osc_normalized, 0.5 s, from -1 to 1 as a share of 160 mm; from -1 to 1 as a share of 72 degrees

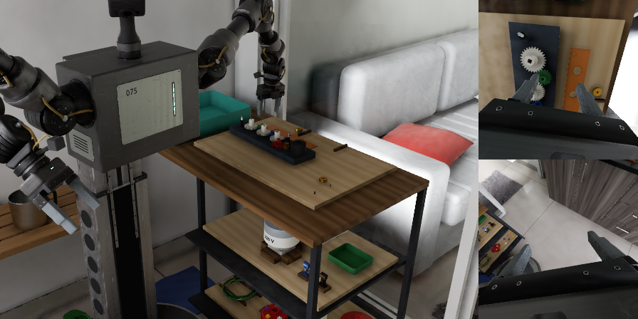R 408 -392 367, 62 34 -71, 60 -78 15, 110. L -119 784 128, -15 4 -99, 29 96 0, 72. Base. Camera 1281 -852 943, -62 65 -44, 72 69 0

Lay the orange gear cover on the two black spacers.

[0.000, 0.000, 0.000, 0.000, 0.000, 0.000, -1.00, 0.374, 0.259, -0.379, -0.025, -0.100, 0.089, -0.32, 0.000, 0.000, 0.000]
